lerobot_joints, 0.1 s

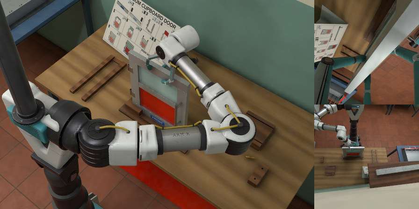R joints 85 55 -79 126 91 -71 -103, 525 -80 350, 13 42 -90, -99 13 -9, 44, tips 0 -7 199, 36 19 200, -32 21 200. Torso joints 420. Base. Camera -401 -690 1569, 51 34 -79, 55 -83 0
{"j1.pos": 84.9, "j2.pos": 54.6, "j3.pos": -79.1, "j4.pos": 125.6, "j5.pos": 91.4, "j6.pos": -70.9, "j7.pos": -103.0, "grip.pos": 25, "thumb_x.pos": 0.0, "thumb_y.pos": -6.7, "thumb_z.pos": 198.8, "index_x.pos": 35.7, "index_y.pos": 19.1, "index_z.pos": 200.2, "middle_x.pos": -31.7, "middle_y.pos": 20.8, "middle_z.pos": 200.1, "t1.pos": 419.6, "forward.pos": 0.0, "left.pos": 0.0, "turn_left.pos": 0.0}

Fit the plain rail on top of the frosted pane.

{"j1.pos": 85.3, "j2.pos": 54.6, "j3.pos": -80.1, "j4.pos": 125.5, "j5.pos": 91.3, "j6.pos": -70.5, "j7.pos": -103.0, "grip.pos": 17, "thumb_x.pos": 0.0, "thumb_y.pos": 15.1, "thumb_z.pos": 190.2, "index_x.pos": 30.4, "index_y.pos": 4.9, "index_z.pos": 197.2, "middle_x.pos": -27.1, "middle_y.pos": 1.1, "middle_z.pos": 197.2, "t1.pos": 419.5, "forward.pos": -0.1, "left.pos": 0.2, "turn_left.pos": 0.0}
